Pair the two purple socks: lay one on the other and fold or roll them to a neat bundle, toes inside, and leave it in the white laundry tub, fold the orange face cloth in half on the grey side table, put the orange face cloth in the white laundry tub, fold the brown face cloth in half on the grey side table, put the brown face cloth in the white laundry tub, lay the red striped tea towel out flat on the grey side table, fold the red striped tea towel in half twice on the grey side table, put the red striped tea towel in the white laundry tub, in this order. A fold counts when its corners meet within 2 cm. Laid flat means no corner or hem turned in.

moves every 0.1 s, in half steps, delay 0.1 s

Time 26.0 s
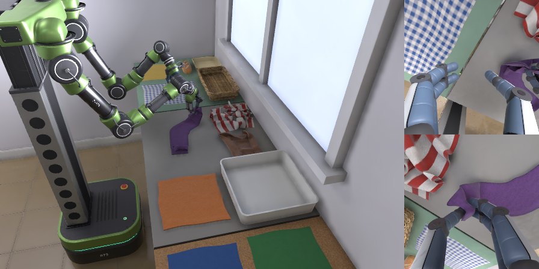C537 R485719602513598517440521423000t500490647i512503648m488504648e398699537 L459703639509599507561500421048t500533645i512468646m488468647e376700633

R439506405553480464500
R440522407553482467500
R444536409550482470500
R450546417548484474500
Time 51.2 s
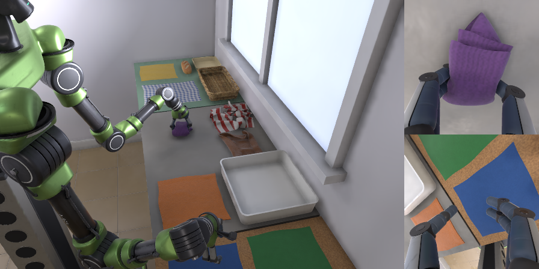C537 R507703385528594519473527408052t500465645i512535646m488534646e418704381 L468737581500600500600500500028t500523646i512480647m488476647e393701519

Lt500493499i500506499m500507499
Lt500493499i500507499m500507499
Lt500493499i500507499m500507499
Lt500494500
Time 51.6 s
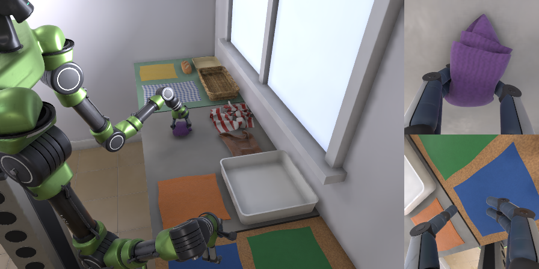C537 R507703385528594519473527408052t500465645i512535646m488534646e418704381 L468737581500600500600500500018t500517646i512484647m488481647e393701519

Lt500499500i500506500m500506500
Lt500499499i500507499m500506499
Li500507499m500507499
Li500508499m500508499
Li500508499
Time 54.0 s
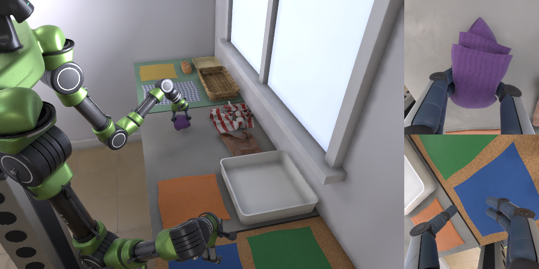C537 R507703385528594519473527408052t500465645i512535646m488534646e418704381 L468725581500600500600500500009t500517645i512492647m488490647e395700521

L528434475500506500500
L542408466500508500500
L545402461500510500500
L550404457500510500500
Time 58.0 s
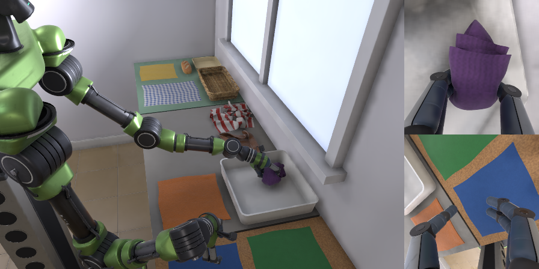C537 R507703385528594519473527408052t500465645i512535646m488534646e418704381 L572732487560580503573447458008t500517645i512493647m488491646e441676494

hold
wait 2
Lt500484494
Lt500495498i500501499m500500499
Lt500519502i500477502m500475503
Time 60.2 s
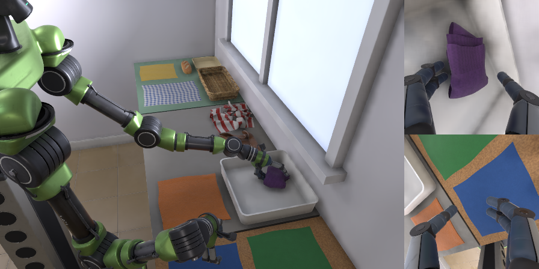C537 R506703385528594519473527408052t500465645i512535646m488534646e418704381 L573729486561579503573446458094t500557645i512443646m488448646e442675494

L487512503m500465491
L487510503
L487508503m500467491
L487508503
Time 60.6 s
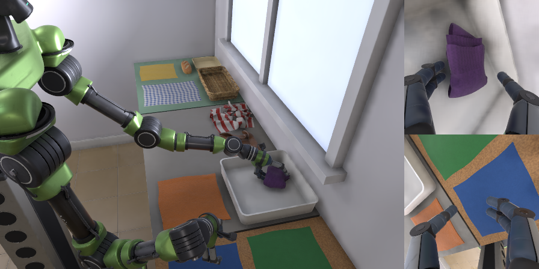C537 R507703385528594519473527408052t500465645i512535646m488534646e418704381 L573728486560580503573446458097t500557645i512444646m488443646e442675494

L488506502
L488504502m500475492
L487496500m500478492
L486486501m500482494
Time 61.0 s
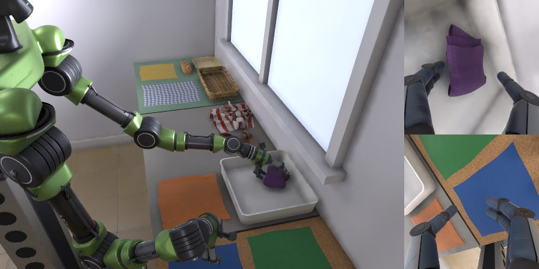C537 R507703385528594519473527408052t500465645i512535646m488534646e418704381 L573727486560580503573447458102t500557645i512444646m488433645e442676494

L481466502m500488496
R497498503 L478442502m500497499
R493498511 L473422501498500501500m500515504
R488498523496502501500 L464418501501500507500m500522505
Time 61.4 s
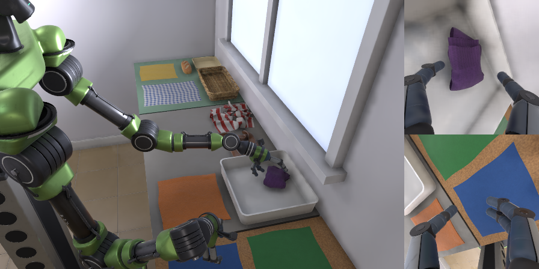C537 R507703385528594519473527408052t500465645i512535646m488534646e418704381 L571721487560580503573446458108t500557645i512444646m488421641e438680494

R476498556490506503500 L443416500501500520500m500519504
R465498587487508506500 L419414501500498531500t500496500i500504500m500508502
R456498608484510505500 L394420503500496538500t500488500i500512500m500511501
R453498607484510505500 L379430506500496541500t500487500i500512500m500514501
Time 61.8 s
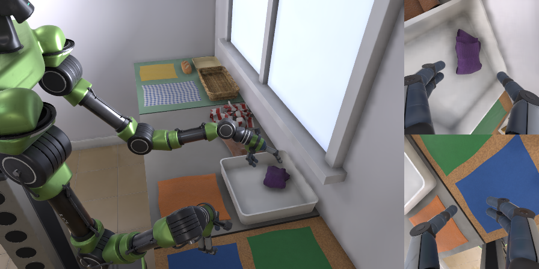C537 R503703394526596513470521407052t500465645i512535646m488534646e415705384 L561708486551586503579455458094t500555645i512446646m488441646e434683494

R463498581488508504500 L367454510503498536500t500488500i500512500m500513500
R476498550493506503500 L359478514504500527500t500488500i500512500m500513500
R490498523 L355498518505500519500t500495500i500505500m500512500
L352508517506500513500t500495500i500505500m500505500
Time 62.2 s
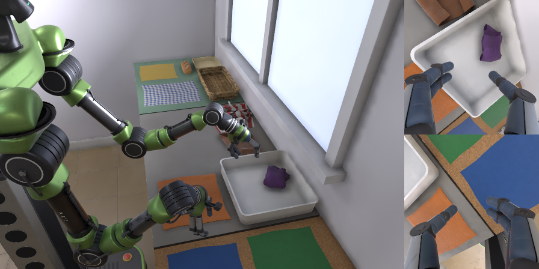C537 R498703407524597505465514407052t500465645i512535646m488534646e411706388 L539700488534594505586471458062t500539645i512462647m488458646e428689494

L350512518507500512500i500503500m500505500
L349514520507500512500i500502500m500501500
L350514521507500512500t500493499i500505500m500506500
L350516521506500511500t500499500i500501500m500501500
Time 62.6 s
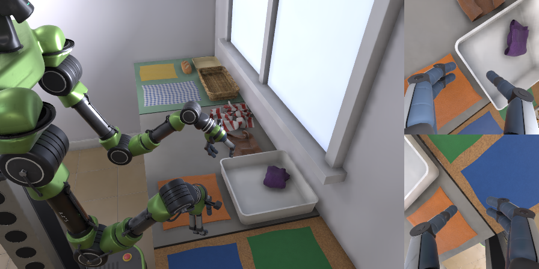C537 R498703408524597505464514408052t500465645i512535646m488534646e411706388 L514702491529595509588477458055t500536645i512464647m488463646e412698495

L353516519506500511500t500501500m500502500
L357516518506500511500
L380512515505502509500
L409508512503502507500
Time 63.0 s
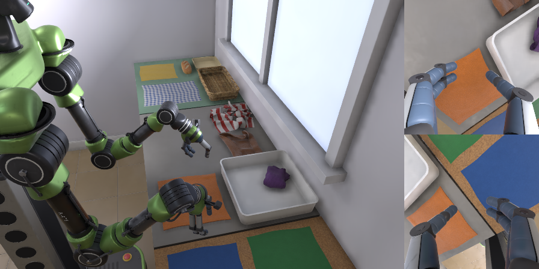C537 R498703408524597505465514408052t500465645i512535646m488534646e411706388 L490705494524596512589483457053t500535645i512466647m488465646e393704496

L447506507
L474504503
hold
L497500500501500502500
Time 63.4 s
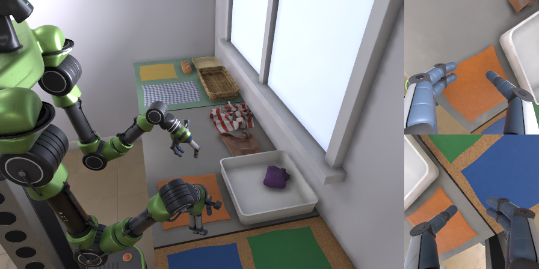C537 R498703408524597505465514408052t500465645i512535646m488534646e411706388 L481706496522597513589486456053t500535645i512465647m488465646e384706496

hold
L497498500
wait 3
L497500503
R497500497
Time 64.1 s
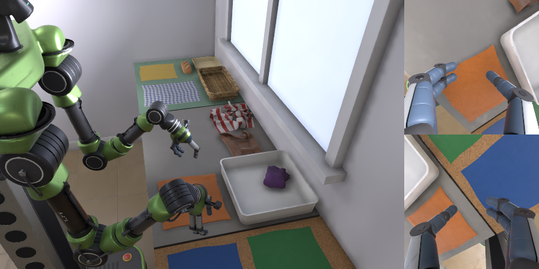C537 R498703408524597505465514408052t500465645i512535646m488534646e411706388 L481705496521597513589487456053t500535645i512465647m488465646e384706496

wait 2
R497498500
R498498501
hold
R482510512498502504500 L486508496498504504500
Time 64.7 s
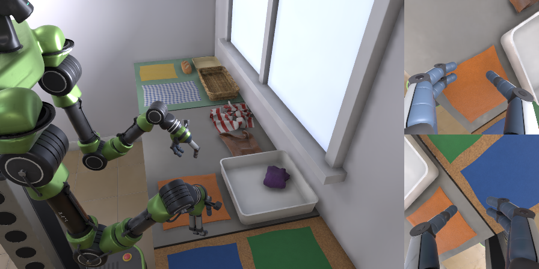C537 R497703407524597505465514408052t500465645i512535646m488534646e411706388 L480706496521597513589487456053t500535645i512465647m488465646e384706496

R445532534493510511500 L461526487497510513500
R410552557491516518500 L438544481498516520500
R389564569491520520500 L423554478495520522500
R387568571494520521500 L416558476492518522500
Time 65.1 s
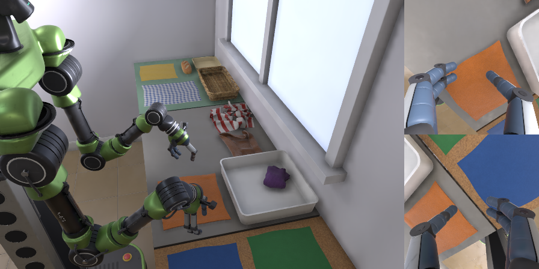C537 R491708412519598501460509409052t500465645i512535646m488534646e404707389 L476709494516598512588491452053t500535645i512465647m488465646e381706496

R392568567501518520500 L415560474488514517500
R401564559505516516500 L417558474487510513500
R411558552511514514500 L420556475485506507500
R426550542513512510500 L431548479485502504500
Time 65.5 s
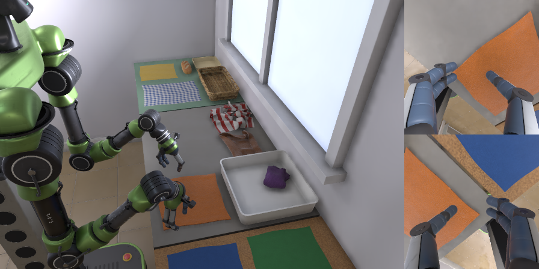C537 R473719423508600498450502414052t500465645i512535646m488534646e388706385 L462719490507600505583497445053t500535645i512465647m488465646e368707496

R444538533511510507500 L445538483487500503500
R464526522508506504500 L464524491
L481512495496500501500
hold
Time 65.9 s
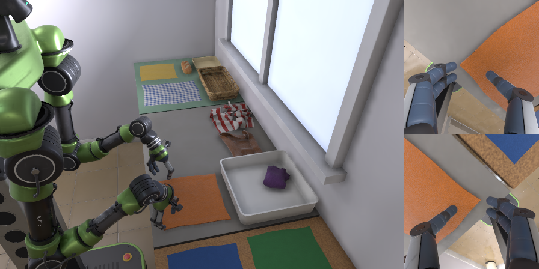C537 R462726429503600503444505417052t500465645i512535646m488534646e378705380 L452726487505600498583495444053t500535645i512465647m488465646e356705495

hold
hold
R497520500 L499520498
R497540500 L499540498
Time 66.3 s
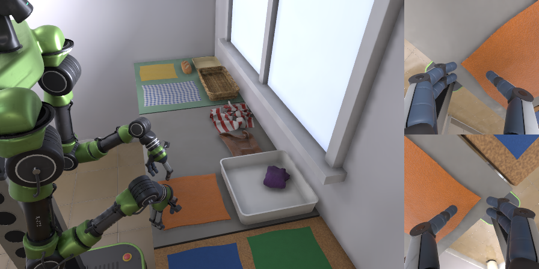C537 R461727430503600505444505417052t500465645i512535646m488534646e377704379 L451727487504600497583495444053t500535645i512465647m488465646e354705495

R497552500 L499554498
R499548498 L498550501
R499536498 L498538501
R500526500 L498524501
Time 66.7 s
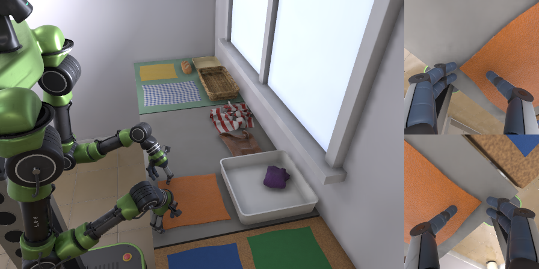C537 R461734430503600504444505417052t500465645i512535646m488534646e375704378 L451734486504600497583495444053t500535645i512465647m488465646e352705495

L500512500
Rt500504500i500496500m500496500 Lt500496500i500504500m500504500
R500504503t500505500 L503504497t500495500i500505500m500505500
R503504507t500505500i500496500m500495500 L506504495
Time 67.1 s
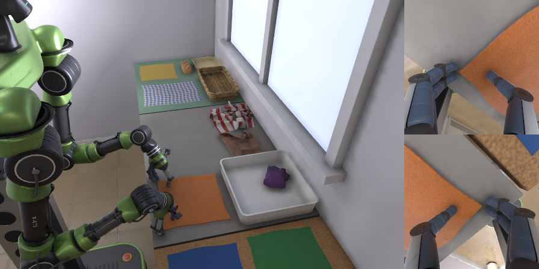C537 R461737430503600504444505417052t500465645i512534646m488534646e374704378 L451737487504600497583495444052t500535645i512466646m488466646e351704495

R506504511t500505500i500496500 L509504492t500495500i500505500m500505500
R506504511t500505500i500496500m500496500 L509504492t500495500i500505500m500504500
R506504511t500505500i500496500m500496500 L509504492t500496500m500504500
R506504511t500505500i500496500m500496500 L509504492t500496500i500504500m500504500
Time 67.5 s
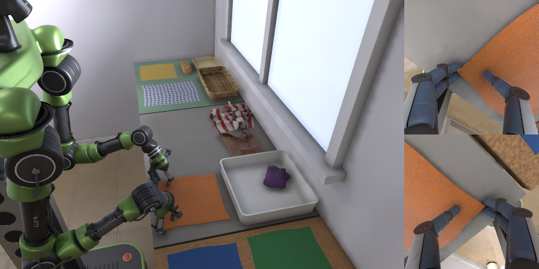C537 R462737431503600504444505417041t500472645i512530646m488531646e375704378 L452737486504600498583495444041t500528645i512470646m488470646e352705495

R508504509t500505500i500496500m500496500 L509502492t500496500i500504500m500504500
R508504509t500504500i500496500m500496500 L512502493t500496500i500504500m500504500
R508502509t500504501i500496501m500496501 L512502493t500496500i500504500m500504500
R506502511t500504501i500496501m500496501 L512502493t500496500i500504500m500504500
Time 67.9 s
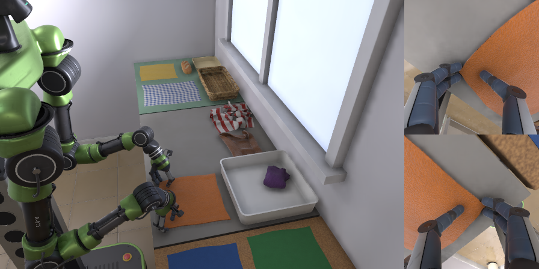C537 R463737433503600504444505417031t500478645i512526646m488527646e377704378 L454737485504600497583495444032t500523645i512475646m488474646e354705496

R506502511t500504500i500496500m500496500 L509502492t500496501i500504501m500504501
R506504511t500505500i500495500m500495500 L509502492t500497501i500504501m500504501
R506504511t500505500i500495500m500495500 L508502494t500496500i500504500m500504500
R505504509t500504500i500495500m500496500 L508504494t500495500i500505500m500505500
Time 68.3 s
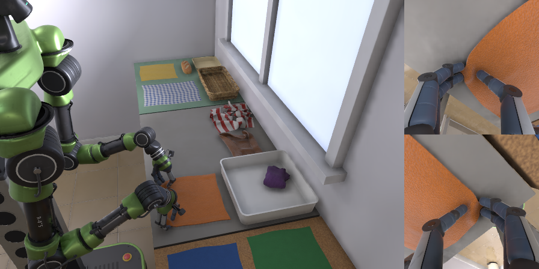C537 R464737434503600504444505417020t500485645i512522646m488523646e379705379 L455737483504600497583495444022t500517645i512479647m488478647e355705496

Rt500504500i500495500m500495500 L506504495t500496500i500505500m500505500
Rt500504501i500495500m500495500 Lt500496500i500505500m500505500
Ri500495500 L502502499t500496500i500505500m500505500
R497500500t500504500i500495500m500495500 L497500500t500496501i500505500m500505500
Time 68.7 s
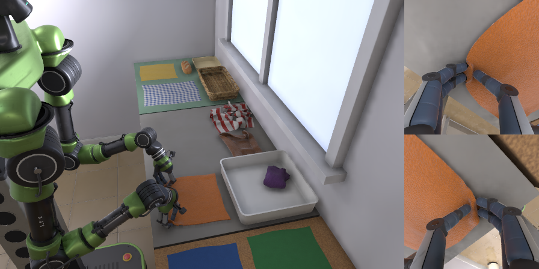C537 R465737436503600505444506417009t500491645i512516647m488518646e380705379 L457737483505600497583495444011t500512645i512484647m488483647e357706496

R483490495t500499500i500495500m500495500 L482488497t500496501i500505500m500505500
R467478494t500499500i500494500m500495500 L467476494t500496500i500505500m500505500
R457468491i500494500m500494500 L457468491t500494500i500505500m500505500
R457466491i500493499m500494499 L460466492t500494500i500506500m500505500
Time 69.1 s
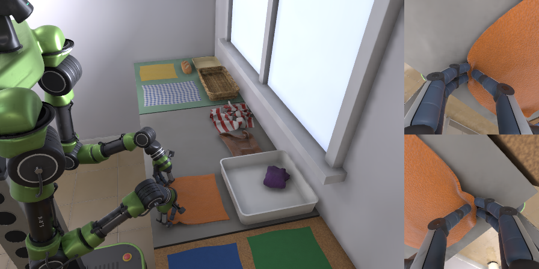C537 R464736435503600505444506417006t500491646i512513647m488514647e379705378 L456736482504600497583495444003t500508646i512489647m488488647e355705496

R472474494i500493499m500494499 L472476494i500506499m500506499
R485486497i500492499m500493499 L485486497t500498499i500508499m500508499
Li500509498
Ri500492499m500493500 Lm500509498
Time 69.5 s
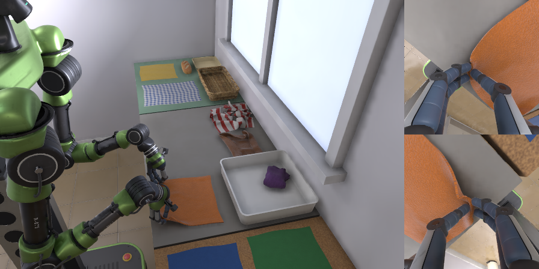C537 R458731434503600505444506417004t500488647i512508648m488510647e375704376 L449731481505600497583495444000t500507648i512491648m488490648e351705497

Ri500493498m500493499 Lt500492497i500505498m500505498
Rm500492499 Lt500487495i500508496m500508496
Rt500508497i500493497m500495497 Lt500483492i500511494m500511494
Rt500513495i500490496m500492496 Lt500483492i500512494
Rt500517493i500487494m500489494
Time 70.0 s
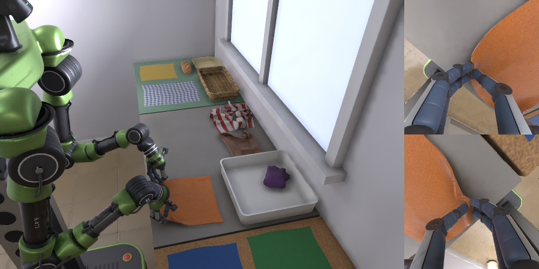C537 R458731434503600505444506417003t500486647i512505649m488506648e375704376 L449731481504600497583495444000t500507647i512493648m488492648e351705497

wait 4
R525474503497500505500 L527474504502504506500
R552452507492500512500 L555450507503506513500
R578436511490500523500 L583436513502508524500
R591440511488500533500 L594440514499506537500
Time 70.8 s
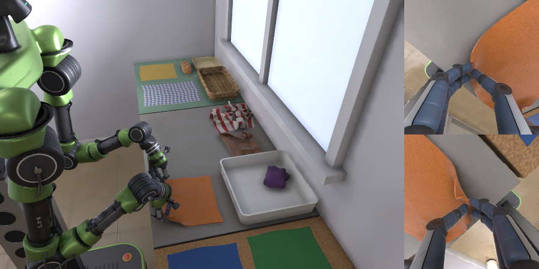C537 R461728435501600503444503417001t500487647i512505648m488506647e381705379 L452728482502600498582497443000t500507647i512493648m488492648e358706496

R596452510488500546500 L601454516495504548500
R597468509489500556500 L603468516493502558500
R596488507488500564500 L601488516491500562500
R593506507488500564500 L596504517490500564500
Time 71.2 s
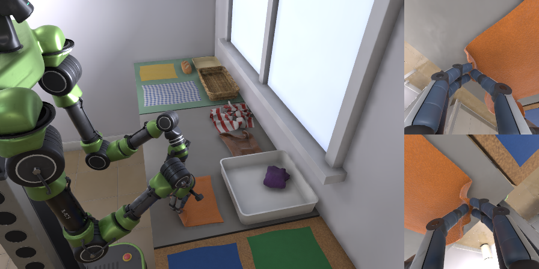C537 R476720436478597497445485418001t500487647i512505648m488506647e410706394 L469720484477597496579516440000t500506647i512493648m488492648e392705496

R586522508488500561500 L588522516489500560500
R576532508490500554500 L579532515490500554500
R563536508492500545500 L566538511492500545500
R551536505495500535500 L553536508494500533500
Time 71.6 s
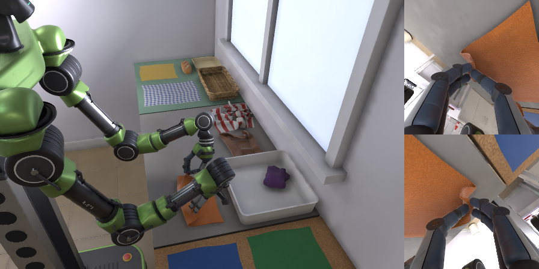C537 R490722438444582490456460420001t500487647i512505648m488506647e436697402 L484722487444582491568539439000t500506647i512493648m488491648e420694498

R535528502498500523500 L535528505495500522500
R521520501497500513500 L521518504497500513500
R510510500 L510510502499500506500
hold
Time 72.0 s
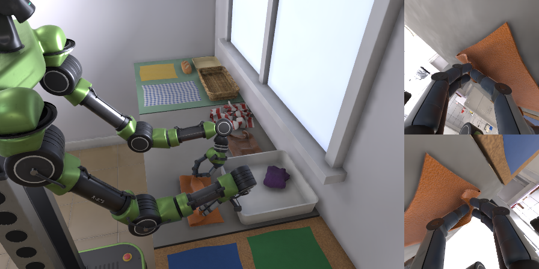C537 R497727438431572488463452421001t500487647i512505648m488506647e448690405 L491727488431572488561548437000t500506647i512493648m488491648e432685500

hold
R498498501502500499500
hold
hold
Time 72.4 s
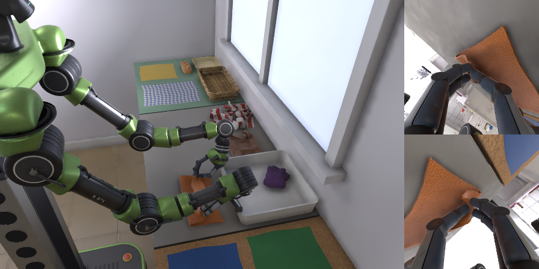C537 R498728438430571488464451421001t500487647i512505648m488506647e448690405 L492728488430571488560549437000t500506647i512493648m488491648e433684500

hold
R503498500 L510498500
R510500502 L521498504
R515500503 L532498505
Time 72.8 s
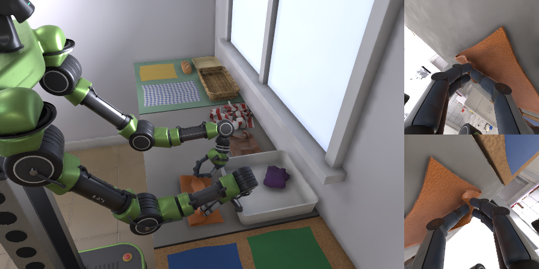C537 R498728438430571488464451421001t500487647i512505648m488506647e448690405 L492728488430571488560549437000t500505647i512493648m488491648e434684500

R517500502 L533500506
R514498501 L528498506
R508498501 L521498504
L511498501
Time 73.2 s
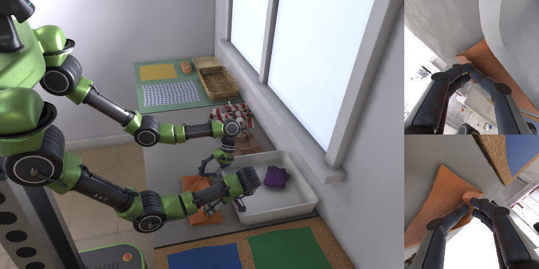C537 R501728439430571488464451421001t500487647i512505648m488506647e451688405 L498728489430571488560549437000t500505647i512493648m488491648e439678500

R500498500 L506498501
hold
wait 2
R506498501 L504498502
R511498501 L510498502
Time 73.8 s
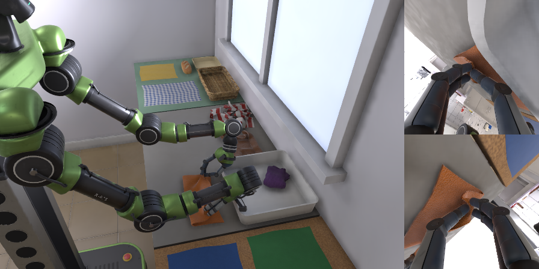C537 R502728439430571488464451421001t500487647i512505648m488506647e452687406 L499728489430571488560549437000t500505647i512493648m488491648e441676501

R511498501 L511498504
L507498502
hold
hold
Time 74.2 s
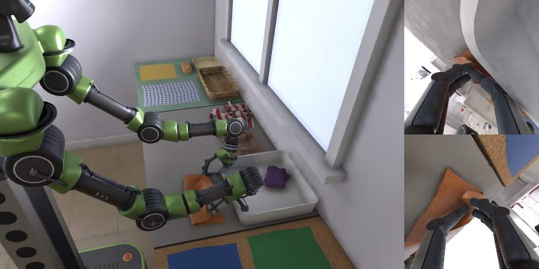C537 R504728439430571488464451421001t500487647i512505648m488506647e453686406 L501728490430571489560549437000t500505647i512493648m488491648e443674501

hold
hold
R500498500t500512494i500491495m500493496 L497496500t500489494i500509495m500509495
R503496500t500501498i500504498m500505499 L497492500t500502498i500498498m500499498
R504494502t500489499i500515499m500516500 L497490500t500516499i500487499m500488499
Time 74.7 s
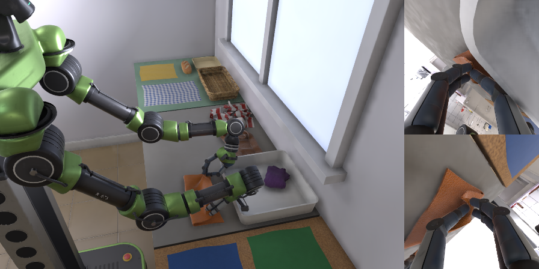C537 R504728439430571488464451421001t500487646i512505648m488506647e453686406 L501728490430571488560549437000t500505646i512492648m488491648e443674501

R503492500t500485500i500517499m500519500 L497490500t500519500i500484499m500485499
R503492500500502500500t500486500i500518500m500516500 L497488500t500517500i500486500
R506486498t500494500i500510500m500508500 L500482503500500497500t500502500i500499500m500499500
R512474493501506494500 L508470509501500494500t500504500i500495500m500495500
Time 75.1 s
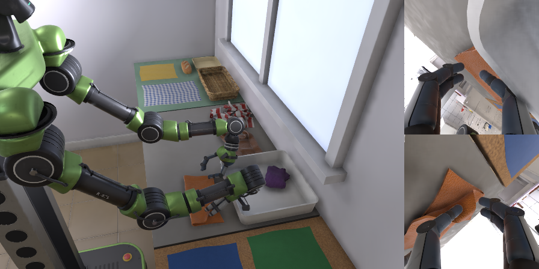C537 R505727439430571489463451421034t500473646i512523647m488525647e454685406 L501726490430571488560549437030t500524646i512478647m488478647e443674501

R518460488501510489500 L512458518501500489500t500504500
R516450482504510479500 L509450526503500482500t500511500i500489500m500489500
R505448478507504471500 L495448532506502472500
R480456475510494461500 L471456537507502461500i500494500
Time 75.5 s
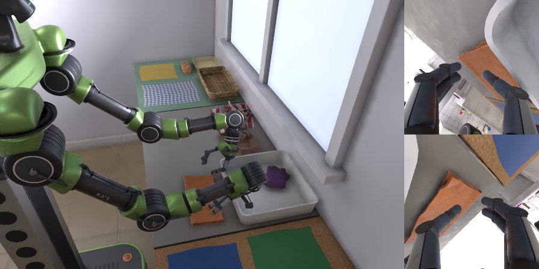C537 R508721437435576493456455422036t500473646i512526647m488526647e454685405 L504720493436576489564545438042t500530646i512471647m488471647e442675502

R457466473509484451500 L447462540508504450500
R439478472510476446500 L427470541509506444500
R432482473510474443500 L419474540507506442500
R440486477509476451500 L430480534507506451500
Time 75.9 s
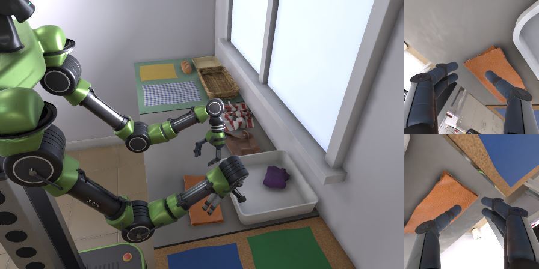C537 R502716433460591493453473416036t500473646i512526647m488526647e442694401 L496714500460592494573528438050t500534646i512467647m488467647e428688503

R453490484505482462500 L446484526505504462500
R474494490502488477500 L469490515504502479500
hold
hold
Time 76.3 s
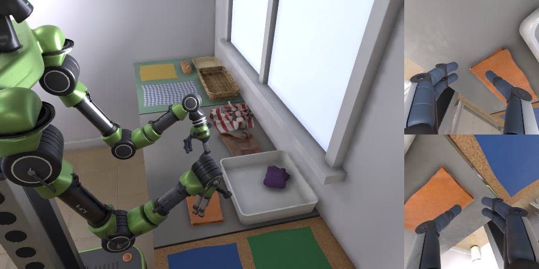C537 R495714430481598493457486411036t500473646i512526647m488526647e428701397 L488712504480598498576514437050t500534646i512467647m488467647e412697503

hold
hold
hold
R503512507510482497500t500493500i500507500m500507500 L503516485495524491500
